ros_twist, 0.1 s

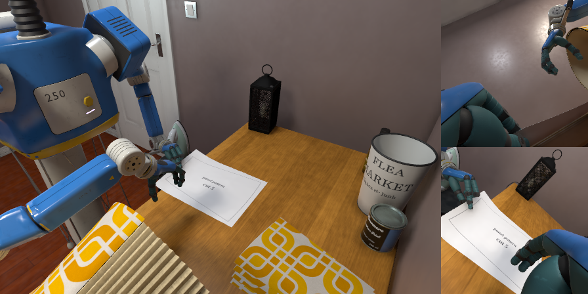R 382 72 900, 0 2 -100, 9 100 2, 73, tips 15 3 125, 21 91 126, 4 91 125. L 223 291 777, 81 -34 -47, -50 0 -86, 0, tips 15 -41 125, 16 -54 126, 6 -43 74. Base. Camera 881 -338 1480, -48 67 -56, 82 57 -1

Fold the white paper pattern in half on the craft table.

right_twist: {linear: {x: 0.000, y: 0.000, z: 0.000}, angular: {x: 0.00, y: 0.00, z: 0.00}}
right_gripper: {position: 0.073}
right_thumb: {thumb_x: 0.000, thumb_y: 0.000, thumb_z: 0.000}
right_index: {index_x: 0.000, index_y: 0.000, index_z: 0.000}
right_middle: {middle_x: 0.000, middle_y: 0.000, middle_z: 0.000}
left_twist: {linear: {x: 0.012, y: 0.000, z: 0.024}, angular: {x: -0.04, y: 0.20, z: 0.00}}
left_gripper: {position: 0.000}
left_thumb: {thumb_x: 0.000, thumb_y: 0.000, thumb_z: 0.000}
left_index: {index_x: 0.000, index_y: 0.000, index_z: 0.000}
left_middle: {middle_x: 0.000, middle_y: 0.000, middle_z: -0.010}
cmd_vel: {linear: {x: 0.000, y: 0.000}, angular: {z: 0.00}}
